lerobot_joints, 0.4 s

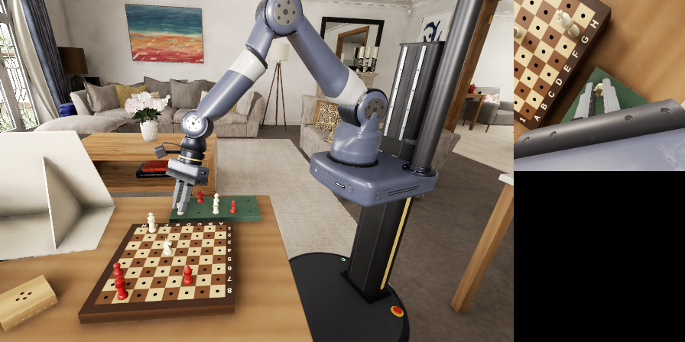R joints 8 57 80 29 29 -64, 623 -26 822, 31 19 -93, 54 -84 0, 14. Torso joints 520. Base. Camera 683 601 1182, -38 -84 -39, -92 40 4
{"j1.pos": 8.0, "j2.pos": 57.3, "j3.pos": 79.8, "j4.pos": 29.2, "j5.pos": 29.0, "j6.pos": -64.4, "grip.pos": 13, "t1.pos": 520.3, "forward.pos": 0.0, "left.pos": 0.0, "turn_left.pos": 0.0}

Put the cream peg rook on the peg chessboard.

{"j1.pos": 8.0, "j2.pos": 54.5, "j3.pos": 80.3, "j4.pos": 27.2, "j5.pos": 31.1, "j6.pos": -62.1, "grip.pos": 0, "t1.pos": 520.2, "forward.pos": 0.0, "left.pos": -0.2, "turn_left.pos": 0.0}
